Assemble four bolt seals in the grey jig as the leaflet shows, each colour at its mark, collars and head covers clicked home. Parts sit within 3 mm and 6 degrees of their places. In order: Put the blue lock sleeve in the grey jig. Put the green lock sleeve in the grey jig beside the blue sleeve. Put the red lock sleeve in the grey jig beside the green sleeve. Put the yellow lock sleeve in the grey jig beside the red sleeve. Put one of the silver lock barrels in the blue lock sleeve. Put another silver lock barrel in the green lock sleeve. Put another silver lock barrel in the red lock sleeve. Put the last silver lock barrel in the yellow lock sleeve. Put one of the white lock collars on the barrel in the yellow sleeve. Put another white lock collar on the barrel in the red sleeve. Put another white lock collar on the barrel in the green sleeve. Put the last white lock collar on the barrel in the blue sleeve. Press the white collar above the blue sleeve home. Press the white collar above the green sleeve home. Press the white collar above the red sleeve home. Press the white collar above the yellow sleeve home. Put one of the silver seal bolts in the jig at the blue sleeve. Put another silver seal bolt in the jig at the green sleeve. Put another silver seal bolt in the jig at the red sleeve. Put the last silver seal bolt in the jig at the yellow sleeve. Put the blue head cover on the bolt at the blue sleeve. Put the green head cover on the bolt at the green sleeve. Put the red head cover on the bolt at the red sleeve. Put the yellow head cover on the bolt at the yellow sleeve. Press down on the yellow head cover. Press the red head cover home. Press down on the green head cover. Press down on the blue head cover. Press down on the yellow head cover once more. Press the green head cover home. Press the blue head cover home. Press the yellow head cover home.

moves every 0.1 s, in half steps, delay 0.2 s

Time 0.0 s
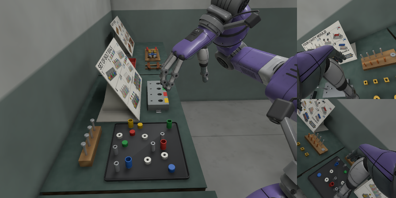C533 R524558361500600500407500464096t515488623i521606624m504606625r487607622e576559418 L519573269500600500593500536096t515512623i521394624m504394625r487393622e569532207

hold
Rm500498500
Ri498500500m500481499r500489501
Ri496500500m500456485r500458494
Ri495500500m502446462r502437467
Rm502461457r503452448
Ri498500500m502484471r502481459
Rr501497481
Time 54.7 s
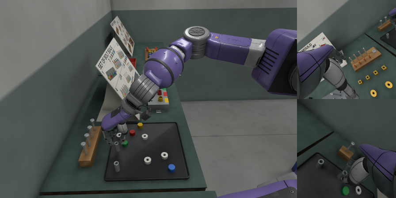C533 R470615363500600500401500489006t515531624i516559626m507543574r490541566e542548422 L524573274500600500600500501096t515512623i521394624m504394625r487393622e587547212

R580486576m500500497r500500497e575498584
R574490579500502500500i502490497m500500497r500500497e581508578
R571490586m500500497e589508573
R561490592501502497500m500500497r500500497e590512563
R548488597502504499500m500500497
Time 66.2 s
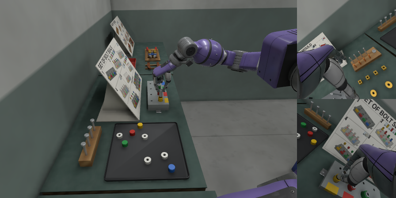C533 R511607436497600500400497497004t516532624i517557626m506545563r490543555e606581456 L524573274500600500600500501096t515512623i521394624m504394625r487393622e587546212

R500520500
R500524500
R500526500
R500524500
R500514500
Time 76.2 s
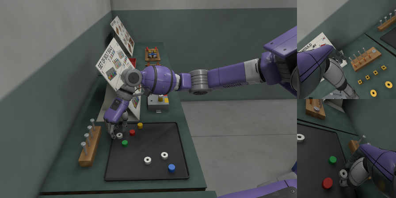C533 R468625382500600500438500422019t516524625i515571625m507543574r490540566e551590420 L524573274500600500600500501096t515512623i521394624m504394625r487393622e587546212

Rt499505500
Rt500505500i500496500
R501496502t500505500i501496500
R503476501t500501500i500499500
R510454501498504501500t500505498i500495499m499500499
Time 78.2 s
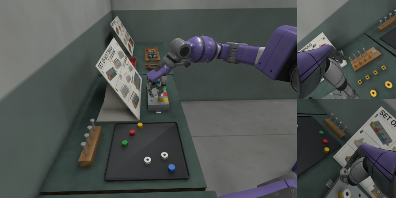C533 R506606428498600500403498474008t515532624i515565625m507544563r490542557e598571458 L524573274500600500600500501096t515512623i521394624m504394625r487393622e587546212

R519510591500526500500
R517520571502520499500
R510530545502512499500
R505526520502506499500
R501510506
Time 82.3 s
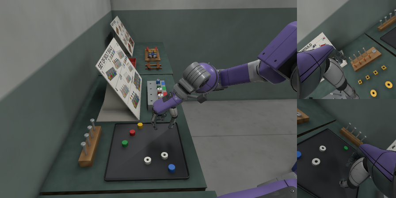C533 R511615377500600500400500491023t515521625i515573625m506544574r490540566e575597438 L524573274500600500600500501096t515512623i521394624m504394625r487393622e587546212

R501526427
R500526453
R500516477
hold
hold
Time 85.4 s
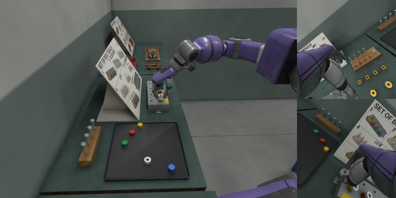C533 R511606423499600500400499493009t515531624i515564625m506545563r490543556e602566460 L524573274500600500600500501096t515512623i521394624m504394625r487393622e587546212

R500500607
R499502605
R500504602503504501500
R500512591
R500524563
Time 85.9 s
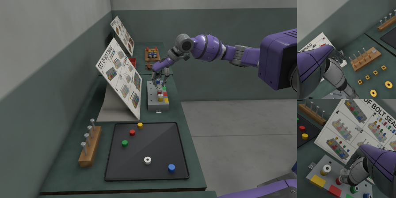C533 R511606451498600499400498495009t515531624i515564625m506545563r490543556e607575458 L524573274500600500600500501096t515512623i521394624m504394625r487393622e587546212

R499528538
R500516516
R499504503
hold
hold
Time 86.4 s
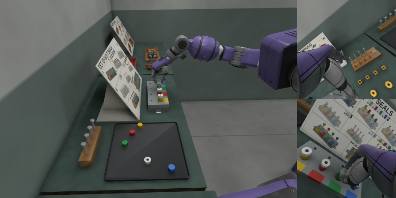C533 R511611466498600500400498497009t515531624i515564625m506545563r490543556e607577458 L524573274500600500600500501096t515512623i521394624m504394625r487393622e587546212

R500500500
hold
R500502500
R500506500499500498500
R501508502
R501508502
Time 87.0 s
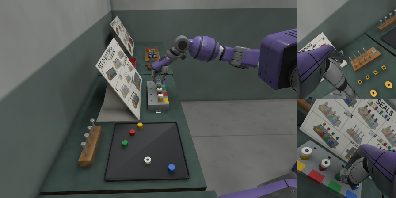C533 R511611466498600500400498497009t515531624i515564625m506545563r490543556e607577458 L524573274500600500600500501096t515512623i521394624m504394625r487393622e587546212

R500510500
Rt500511497r500501500
R500502500
hold
hold
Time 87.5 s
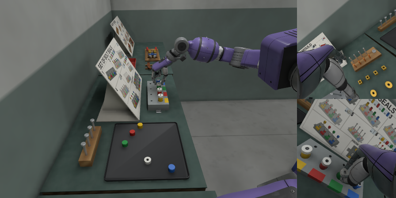C533 R511613466499600500400499497009t515531624i515564625m506545563r490543556e607577457 L524573274500600500600500501096t515512623i521394624m504394625r487393622e587546212

R500502500t500510497
Rt500504499i501496499
R500502500t500499500i500501500
Rt500499500i500501500
R500500500t500498500i500501500
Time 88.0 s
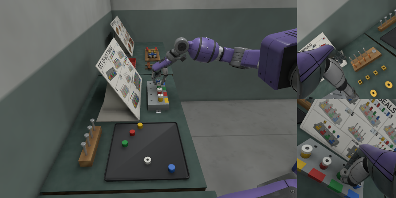C533 R511614466499600500400499497010t515530624i515565625m506545563r490544556e607577457 L524573274500600500600500501096t515512623i521394624m504394625r487393622e587546212

R499494498t500498500i500502500
R499474491t500496500i500504500
R498456478t500493500i500506500m500499505r500498504
R493464444m500499506r500497506
R488480409500498500500m500500506r500497507
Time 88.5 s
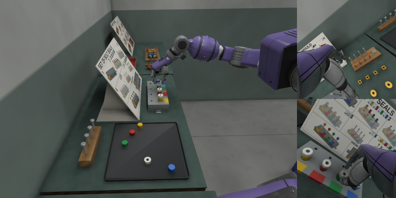C533 R511610465499600500400499497016t515526624i515569625m506545563r490543556e607576458 L524573274500600500600500501096t515512623i521394624m504394625r487393622e587546212

R485492393m500500506r500499505
R485496393500496500500r500500504
R488498409m500499503e480444509
R492500431m500500502e481448507
R494502439497498499500e478492499
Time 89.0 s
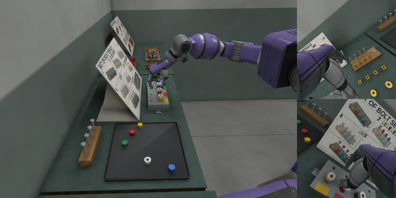C533 R507606440499600501400499495022t514521624i515573625m506544573r490540565e604570459 L524573274500600500600500501096t515512623i521394624m504394625r487393622e587546212

R491504429e468548489
R487510408e448584475
R485514393500498500500
R485516388500496500500
R486516390
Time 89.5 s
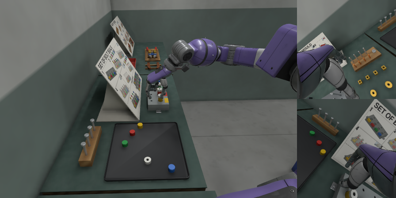C533 R505607419499600500400499494022t514521624i515573625m507544574r490540566e595573457 L524573274500600500600500501096t515512623i521394624m504394625r487393622e587547212

R486518390500498500500
R487518394500498500500
R488518393500496500500
R487518391e437528437
R486520390500498500500e439522432
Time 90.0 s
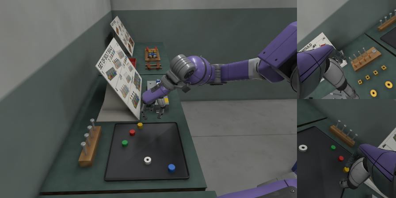C533 R501612388500600500400500492022t514521624i515573625m507544574r490540566e576592442 L524573274500600500600500501096t515512623i521394624m504394625r487393622e587547212

R487520391
R487522399498498501500
R489524411498496501500
R493526437
R497522463
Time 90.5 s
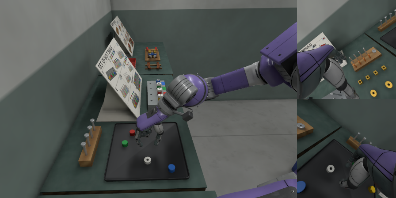C533 R497618359500600500401500489022t514521624i515573625m507544574r490540566e560599422 L524573274500600500600500501096t515512623i521394624m504394625r487393622e587546212

R498512485
hold
hold
hold
R501512502t501505500i500496500
R501524502
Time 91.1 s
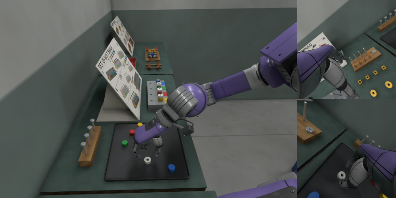C533 R496621352499600500401499489022t514521624i515573625m507544574r490540566e557602415 L524573274500600500600500501096t515512623i521394624m504394625r487393622e587546212

R501522502i500496500
R500516500499500498500t500504500i500496500
R500508500i500496500
Rt500504500i500496500
Rt500504500i500496500
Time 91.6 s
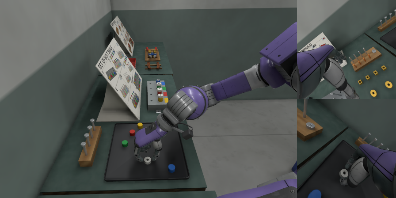C533 R496626352500600499401500489015t515526624i515568625m507544574r490540566e559604415 L524573274500600500600500501096t515512623i521394624m504394625r487393622e587546212

R501496502t500504500i500495500
R501478509t500502499i500497499
R502460522t500506498i501493498m500500498r500500498
R505460553t501511497i502489497m500500497r500500497
R509468583500502500500i502490497m500500497r500500497e525472566
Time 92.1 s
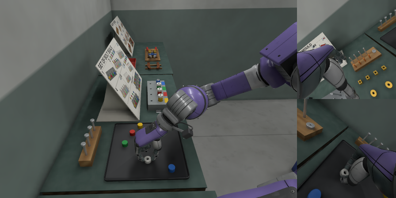C533 R497624353500600499401500489010t515529625i515564626m507544574r490540566e559603416 L524573274500600500600500501096t515512623i521394624m504394625r487393622e587546212

R510474601t501512497i501489497m500500497r500500497
R510478603500502500500m500500497r500500497
R510480601m500500497
R510482601500502500500m500500497r500501497
R510482603
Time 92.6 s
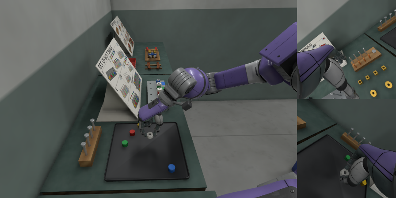C533 R499615375499600499401499490009t515530624i515563625m507544570r490540561e567596433 L524573274500600500600500501096t515512623i521394624m504394625r487393622e587546212

R511480605502502499500m500500497r500501497
R510482601502502499500
R510480603500504500500m500500497r500501498
R511480602e566428549
R510484601500502500500
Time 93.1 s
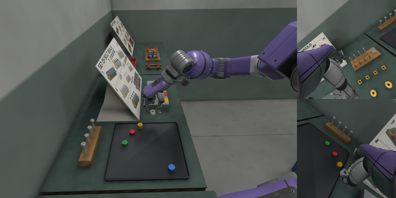C533 R502610403500600500400500491009t515530624i515563625m507544565r490542557e583584450 L524573274500600500600500501096t515512623i521394624m504394625r487393622e587546212

R510486603
R510492601500502500500
R512496600
R511498602500502500500e527366503
R509498602501504502500e516420495
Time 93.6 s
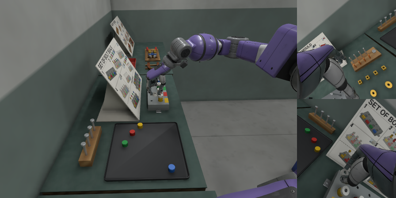C533 R505606431499600500400499493009t515530624i515563625m507544563r490543556e599562460 L524573274500600500600500501096t515512623i521394624m504394625r487393622e587546212

R509498606e514462496
R512500607e511486498
R511500605500502500500
R510504601
R510512592500502500500
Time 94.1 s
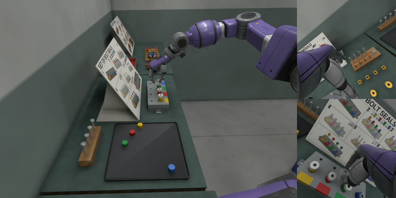C533 R508606460499600500400499495009t515530624i515563625m507544563r490543556e605542460 L524573274500600500600500501096t515512623i521394624m504394625r487393622e587547212

R507522568
R506530538
R503520517
hold
R500500500
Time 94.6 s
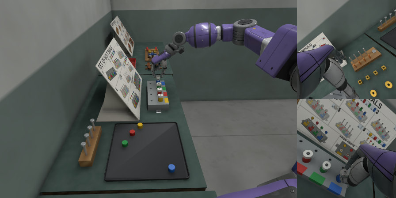C533 R510610481498600499400498497009t515530624i515563625m507544563r490543556e604549461 L524573274500600500600500501096t515512623i521394624m504394625r487393622e587547212

hold
hold
R500504500
R500506500
R500508500
R500510500
